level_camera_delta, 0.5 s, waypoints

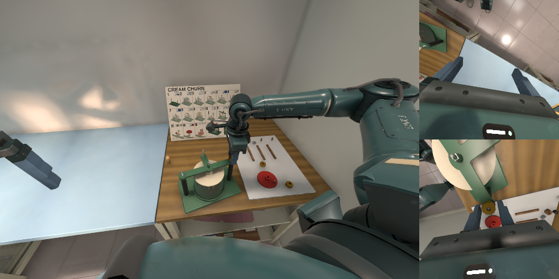R 87 398 356, 0 100 0, -9 0 100, 36. L -323 208 108, 0 100 0, -91 0 -42, 110. Base. Camera 1410, 0 66 75, 100 0 0

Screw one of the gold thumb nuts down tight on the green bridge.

R500500500499374499500 L500500500 B500500500
